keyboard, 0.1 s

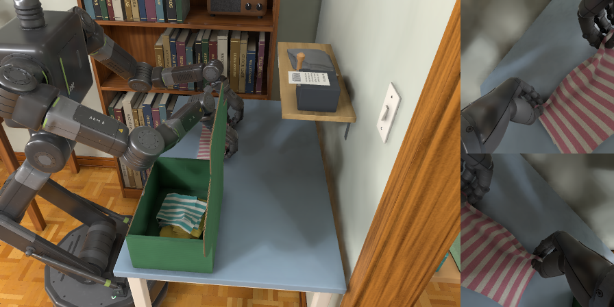R -12 833 1061, -16 99 0, 99 16 2, 0, tips 16 43 122, 21 57 125, 4 58 124, -12 53 121, -27 56 110. L 12 832 1258, -14 99 5, -95 -15 29, 0, tips 17 -42 122, 21 -57 124, 4 -57 125, -12 -53 122, -28 -56 109. Base. Camera 1623, 1 62 78, 100 -1 0

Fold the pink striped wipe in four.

R> d1 f2 L> d2 f2 j1
